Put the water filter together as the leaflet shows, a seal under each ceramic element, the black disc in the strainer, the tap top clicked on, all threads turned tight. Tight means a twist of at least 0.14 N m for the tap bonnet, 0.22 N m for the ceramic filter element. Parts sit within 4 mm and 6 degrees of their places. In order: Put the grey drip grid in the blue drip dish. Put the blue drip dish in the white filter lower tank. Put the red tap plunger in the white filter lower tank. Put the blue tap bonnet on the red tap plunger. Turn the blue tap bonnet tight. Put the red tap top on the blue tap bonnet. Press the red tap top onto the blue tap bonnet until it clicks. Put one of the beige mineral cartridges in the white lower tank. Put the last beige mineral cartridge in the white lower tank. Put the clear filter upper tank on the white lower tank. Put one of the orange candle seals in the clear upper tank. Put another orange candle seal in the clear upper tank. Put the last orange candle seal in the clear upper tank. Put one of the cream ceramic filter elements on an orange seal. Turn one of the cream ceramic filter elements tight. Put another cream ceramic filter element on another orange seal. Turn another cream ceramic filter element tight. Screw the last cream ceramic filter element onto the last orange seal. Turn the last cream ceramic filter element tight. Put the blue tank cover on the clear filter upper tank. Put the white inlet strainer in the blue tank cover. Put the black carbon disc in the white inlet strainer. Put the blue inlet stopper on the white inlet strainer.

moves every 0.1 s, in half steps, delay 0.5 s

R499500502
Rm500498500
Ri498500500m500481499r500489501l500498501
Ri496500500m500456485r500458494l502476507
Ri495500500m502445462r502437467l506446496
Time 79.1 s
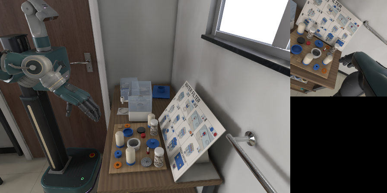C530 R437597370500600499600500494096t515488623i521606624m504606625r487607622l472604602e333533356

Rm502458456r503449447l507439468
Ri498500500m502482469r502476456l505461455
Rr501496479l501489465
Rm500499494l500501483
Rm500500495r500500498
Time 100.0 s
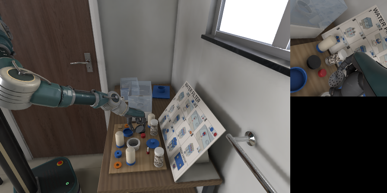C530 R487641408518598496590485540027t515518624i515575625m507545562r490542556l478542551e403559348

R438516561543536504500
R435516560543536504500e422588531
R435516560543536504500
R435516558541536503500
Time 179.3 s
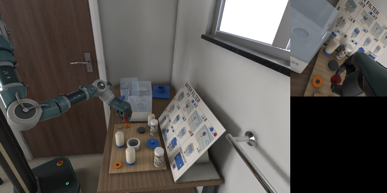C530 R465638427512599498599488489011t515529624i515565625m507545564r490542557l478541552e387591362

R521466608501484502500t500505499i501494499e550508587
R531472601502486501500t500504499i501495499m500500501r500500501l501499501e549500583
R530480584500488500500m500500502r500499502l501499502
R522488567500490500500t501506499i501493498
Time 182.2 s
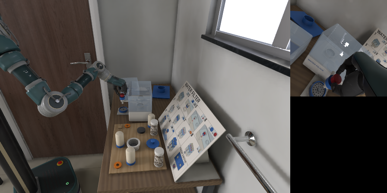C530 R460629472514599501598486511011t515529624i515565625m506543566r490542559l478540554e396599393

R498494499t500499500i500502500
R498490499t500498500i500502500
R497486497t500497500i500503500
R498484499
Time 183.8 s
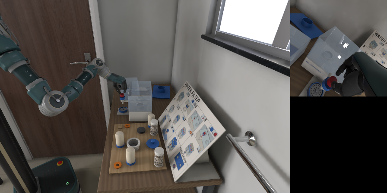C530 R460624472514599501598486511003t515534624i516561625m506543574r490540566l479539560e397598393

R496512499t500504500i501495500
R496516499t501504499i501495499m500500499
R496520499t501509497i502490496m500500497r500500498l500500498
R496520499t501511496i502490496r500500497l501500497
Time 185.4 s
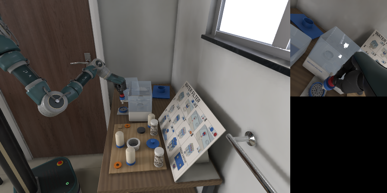C530 R459625472515599502598485511000t514539625i517551625m507543571r490541563l479539557e396598393

Rt500503499
hold
R498498501
hold
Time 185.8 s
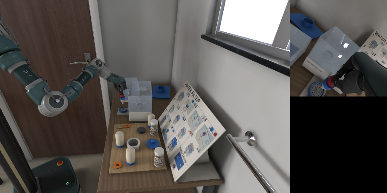C530 R459624472514599502598486511000t514539625i517550625m506543573r490540565l478540558e396598393

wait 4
R500504500
R502508501
R502510501
R500508500
R498508499
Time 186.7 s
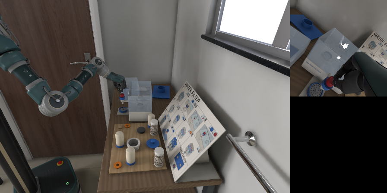C530 R459623472514599502598485511000t514539625i517550625m506543573r490540565l479539559e397598393

R498506501i500502500
R496508501
R496512501t500504499i500501500
R494514498t501505498i500500499
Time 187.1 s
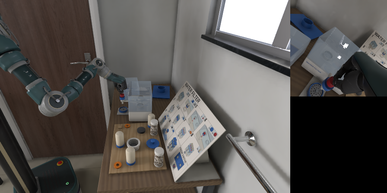C530 R460625472514599502598485511000t514539625i517550625m506543573r490540565l479539559e396598393

R496518499m500500499r500500499l500500499
R496522499i501499499
R496524499t501506498i501497499m500500498r500500498l500500498
R494528498t501507498i501496498m500500497r500500497l500500498
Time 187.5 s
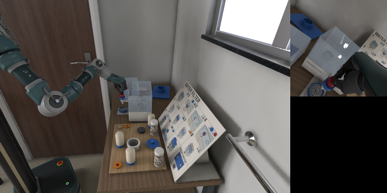C530 R459625472515599502598485511000t514540624i518550625m506543573r490540565l479539559e396599393

Rt501506498i501495498m500500497l500500498
R499522498m500500497r500500497l500500498
R502502501t501505498i501496498m500500497r500500497l501501498
Ri500496498m500500497l501501498
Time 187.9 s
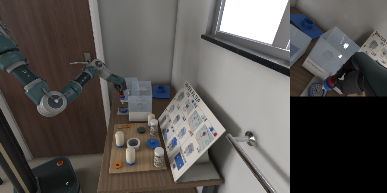C530 R459626472515599503598485511000t514541623i518551625m506544572r490540564l479539557e395599393

Rt501505497m500500497r499500497l500501498
Rt501507497i500497498m500500497r499501498l500500498
Rt501507497i501498498r500501498l500500498
Ri501498498m500501498r500501498l500501498
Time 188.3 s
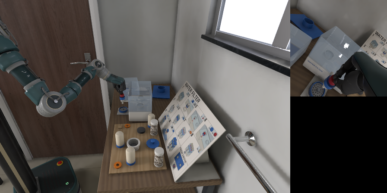C530 R459625472515599502598485511000t514541623i519550625m506544568r491540561l479540555e395599393

R494498498t500502499i500503500m500501499r500501499l500501499
R494486498t501505498i500500499m500500501r500501501l500500501
R496480499t500502499i499503500
Ri500503500m500500503r500500502l501499502
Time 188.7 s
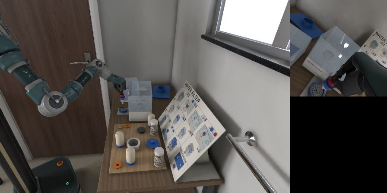C530 R459626472515599502598485511000t513540623i520549625m506544564r490541558l479540552e396599393

R496494501i500503500
Ri500503500m500500502r500500501l500500501
Ri500503500r500500501l500500501
R498502499i500503500m500500501
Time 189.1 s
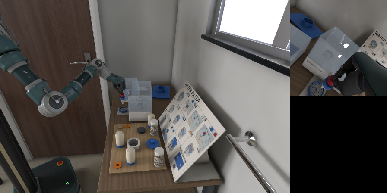C530 R459623472514599502598485511000t513539623i519549625m506544565r490542558l478541553e396599393

R500506500i500503500m500500501
R502508501
R502508501
R500508500i500502500
R498508499t501503499
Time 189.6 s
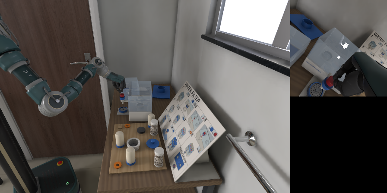C530 R459623472514599502598485511000t513539623i519549625m506544567r490542560l479540554e396599393

R496508501i500502500
R494508500t501504499i500501500
R494512500t501507498i501498498m500500499r500500499
R496514501t501507498i501498498m500500497r499501498l500501498
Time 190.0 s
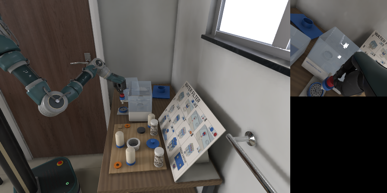C530 R460625472514599502598485511000t513539623i519549625m506544568r490542560l479540554e396599393

R496518499t502507498i500497498r499501497
R496522499t502508499i499496498m500500497l500501498
R496524499m500501498r500501498l500501498
R496528499t503508499i499495498m500501498
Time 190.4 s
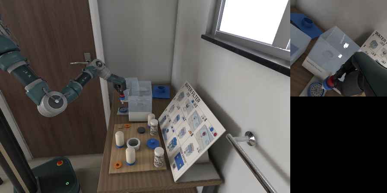C530 R459626472515599502598485511000t513540622i519549625m506544568r490542560l479540554e395599393

R499532498
R499534498t504507499i500494497r500500499
R499530498
R499524498t504506500i500494498m500500501r500500501l501499501
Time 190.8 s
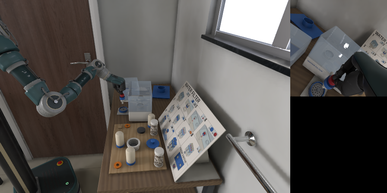C530 R459626472515599503598485511000t512542622i519549625m506544565r490543557l478541552e395599393

R503504503500500500500t504503500i499496498m500499502r500499502l501499502
Rt504501501i499497499m500499504r500499504l501498503
Rm500499505r500498504l501499504
Rt505502501i500499500m500499506r500499505l500499504
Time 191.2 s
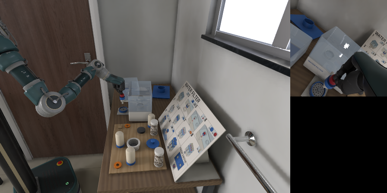C530 R458626472516599503598484511000t511544622i518550625m506545563r490543556l478542551e394599393

Rt505504499i500497499m500500505r500499504l500499504
Rt505507498i501493498m500500502l500499502
Rm500500499r500500499l500500499
Rt505507498i502491497m500500497r500500497l501501498
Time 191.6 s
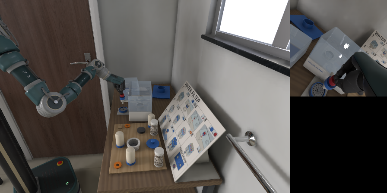C530 R459625472516599503598484511000t511542624i517550625m506544566r490542559l479540553e395599393

Rt504506498i501494498m500500497l501501498
Rt504504499i501496499
Rt504500500i500501500m500500501r500500501l500500501
Rt503501499i500499499m500500503r500500503l500499502
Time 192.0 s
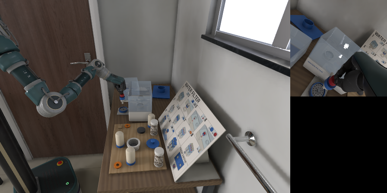C530 R459625472516599503598484511000t511543624i517552626m506544571r490541563l478539558e395599393

Rt504505498i501495498m500500502r500500501l500500501
Rt503502499i500499499
Rt503503499i500499499r499500500
Ri500499500r500500501
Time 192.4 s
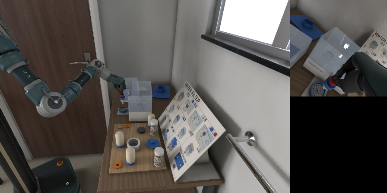C530 R459625472516599503598484511000t511543624i518551626m506544568r490541561l479540555e395599393

R498506499t503504499i501498499r500500501
Rt503505499m500500499r500500499
Rt503507497i501494497m500500497r500500497l500500498
Rt503507498m500500497
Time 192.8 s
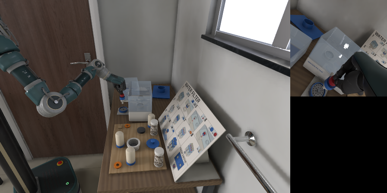C530 R459625472516599503598484511000t511542623i518549625m506544570r490541562l479540556e395599393

Rt503506498i501494498m500500497r500500497l501501498
Rt503507498i501493498m500500497r500501497l501501498
R502502499t504514494i501485493m500501498l500501498
R506498495t505524488i503476487m500501498
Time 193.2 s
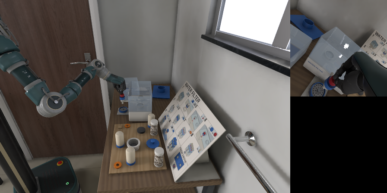C530 R459626472515599503598484511000t511543622i519550625m506544568r490541561l478540555e395599393

R506494495t506525488i505476486m500501498r500501498l500500498
R501490498
R496490499t508516493i503488493l500501499
Rm500500499r499501499
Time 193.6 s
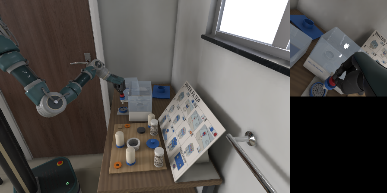C530 R459626472515599503598484511000t511544622i518549625m506544565r490541558l479541553e395599393

Rt509516493
R498498501i503488493
Ri503487493
Rt508508497i502495497m500499501r500500501l501499501
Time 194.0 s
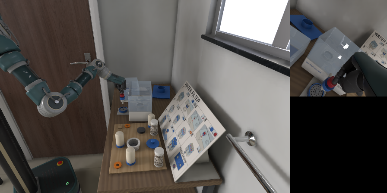C530 R460624472516599503598484511000t509553618i519537619m506545564r490542557l478541551e395599392

Rt506488504i499515503m500499504r500500502l501498504
R498498501t504471506i498529504m500499506r501498505l501498507
Rt504469505i498533504m500499509r501498508l500499504
Ri498531505m500499507
Rt502488501i499513501m500499504r500499505l500500502
hold
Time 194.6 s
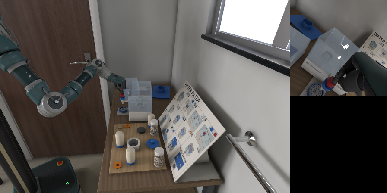C530 R460624472516599503598484511000t508551620i519541620m506545566r490543558l478541554e395599392

Rt501499500i499500500
Rt501500499
Rt501500499l501499501
Rt502501500i499499501
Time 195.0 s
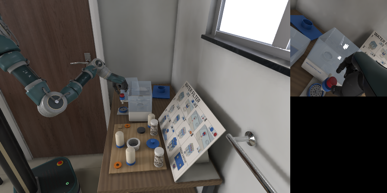C530 R460624472516599503598484511023t513521625i517574625m506543574r490540566l478540558e395599393

hold
R496498501
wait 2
R498498501
hold
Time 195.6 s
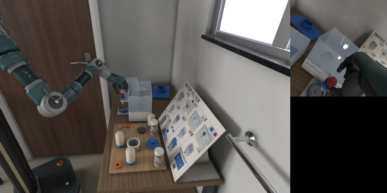C530 R460624472516599503598484511022t515521625i515573626m506543574r490540566l479539560e395599393

hold
R498510499
R498522499t500502500i500498500
R496524499t500506499i500493499r500500499l500500499
R496518499t500502500i500497500l499500500
R496510499l500500501
R498504501t500499500l500500501
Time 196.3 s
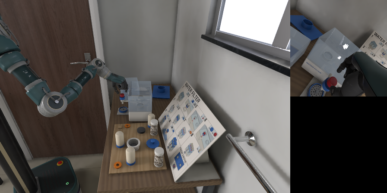C530 R460625472516599503598484511022t515521625i515573626m506543574r490540566l479539560e395599393

hold
hold
Rt500503500i500496500
Rt500507500i500494500
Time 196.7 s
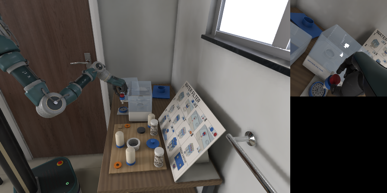C530 R460629472516599503598484511017t515524625i515570626m506543574r490540566l479539560e394600392

Rt500505500i500494500
Rt500505500i500493500
Rt500503499i500494498l500500499
Rt501510497i502488496m500500498r500501498l500500498
Rt502517495i503483494m500500497r500500497l501500497
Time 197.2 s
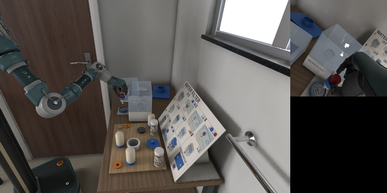C530 R460629472516599503598484511015t515525624i515568626m506543574r490540566l479539560e394600392

Rt502519494m500500497r500500497
Rm500500497r500500497l501501497
Rm500500497r500500497
Ri502484495m500500497r500500497l501500498
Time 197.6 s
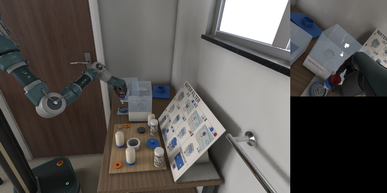C530 R460629472516599503598484511011t515527625i515564626m506543574r490540565l478539560e394600392

Rt501517495m500500497r500500497l500500498
hold
Rm500500497r499501497l500500498
hold
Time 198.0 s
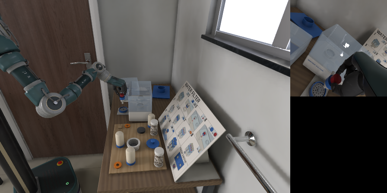C530 R460629472516599503598484511009t515529624i515563625m507543570r490540562l479540556e394600392

Rm500500497l500501498
hold
Rm500501498r500502499
hold
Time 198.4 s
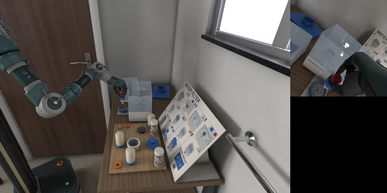C530 R460629472516599503598484511009t515529624i515563625m507543567r491540559l479540554e394600392

R498496499t502517495m500501499l500501499
R498492499
hold
R496494501
R496494501
R498492501
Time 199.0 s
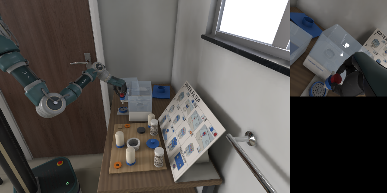C530 R460629472515599503598484511010t515529624i515563625m507545563r490543556l478541551e394600392

hold
R498494499
R496494499
R498492499
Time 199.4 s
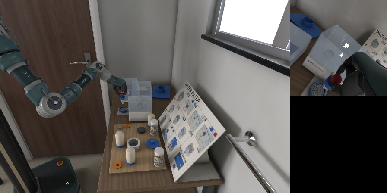C530 R460628472516599503598484511010t515529624i515563625m507545562r490543556l478542551e394600392

R498494501
hold
hold
hold
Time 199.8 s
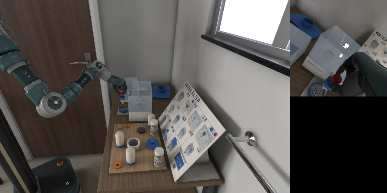C530 R460627472515599503598484511010t515529624i515563625m507545562r490543556l478542551e394600392

R498494501
R498488501
R498486499
R498486499
R498490499
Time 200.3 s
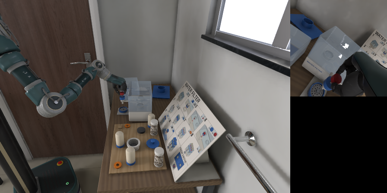C530 R460626472515599503598484511010t515529624i515563625m507545562r490543556l478542551e394600393

hold
hold
R498498501499500502500
R498500501500500506500
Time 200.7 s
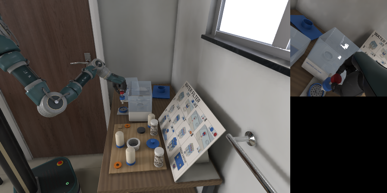C530 R460624472516599503598484511010t515529624i515563625m507545562r490543556l478542551e395599393

R498502501500500508500
R498504499
R498508499499500502500
R496510499
R496510501
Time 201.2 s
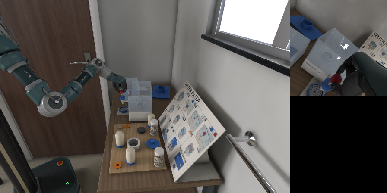C530 R460623472514599503598485511010t515529624i515563625m507545562r490543556l478542551e395599393

R498510501
R498510501
R498510501
R496510499
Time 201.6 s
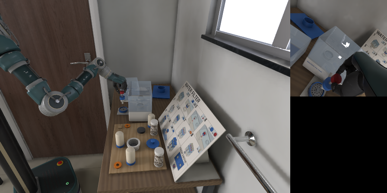C530 R460625472511599503599489511010t515529624i515563625m507545562r490543556l478542551e395599394

R498510499
R498510499
hold
hold
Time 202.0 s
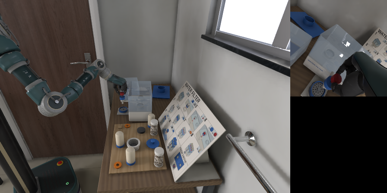C530 R460628472511599503599489511010t515529624i515563625m507545562r490543556l478542551e395600394

R498498501
hold
hold
hold
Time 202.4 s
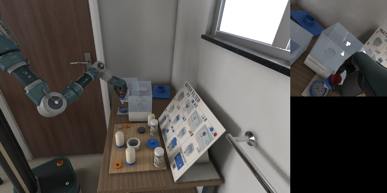C530 R460629472511599503599489511010t515529624i515563625m507545562r490543556l478542551e394600393

hold
R498500499
Rt503524492i504477491m500500501
R498500501t504530488i505471487
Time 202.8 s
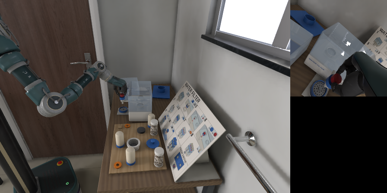C530 R460629472511599503599489511010t515529624i515563625m507545562r490543556l478542551e394600394

R498502501
Rt504530488i505471487
R498504501m500500499
R499506502
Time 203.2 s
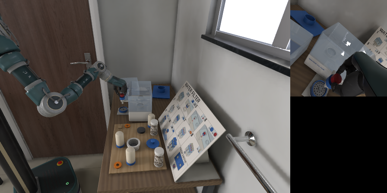C530 R460629472511599503599489511009t515530624i515563625m507545563r490543556l478542551e394600394

R498508501
R498508499
R498510499
R498512499t507530488
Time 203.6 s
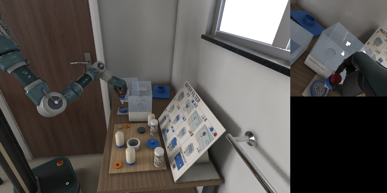C530 R460629472511599503599489511008t514530624i517563625m507545563r490543556l478542551e394600394

hold
R498512499
hold
hold
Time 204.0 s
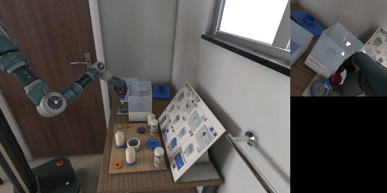C530 R460630472511599503599489511008t514530624i517563625m507545562r490543556l478542551e394600394

R498514501t507534485i505468485
R496516499t507535484i505467484
R496518499
R496520499
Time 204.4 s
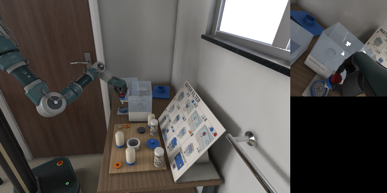C530 R460630472511599503599488511008t515530624i517563625m507545562r490543556l478542551e394600394

R496522499
R496524499
R496524499t504534485i507466483
R496526499
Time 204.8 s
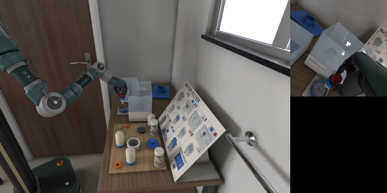C530 R460630472512599503599488511008t515531624i516563625m507545562r490543556l478542551e394600394

R496528499
hold
hold
R496522499t503531487i506468485
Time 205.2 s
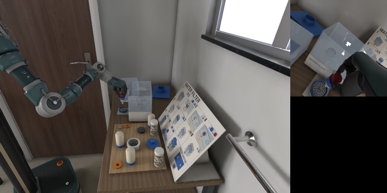C530 R459630472512599504599488511008t515531624i515563625m507545562r490543556l478542551e393600393

R498516499t503527489i505472488
R498510499t503524491i505475490
R498506499t502522492i503477491
R499502502t502520493i501479492
R499498504t503519494i499480493
